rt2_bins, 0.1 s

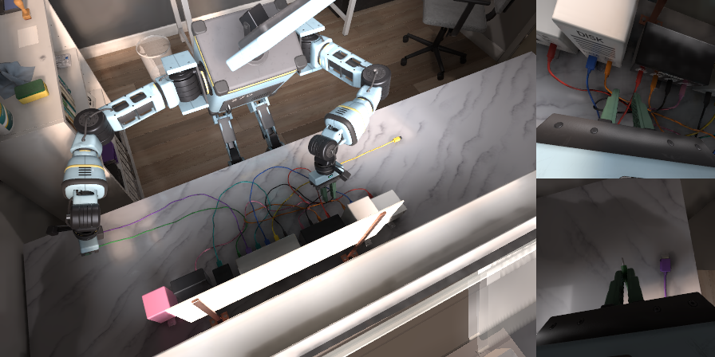R 458 -748 67, 1 -43 -90, -100 -4 0, 8. L 628 68 83, 43 3 -90, 7 -100 0, 23. Base. Camera 987 -332 1069, -45 21 -87, 42 91 0

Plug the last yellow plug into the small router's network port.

0 137 141 129 130 129 150 255 121 147 128 128 128 145 202 128 128 128
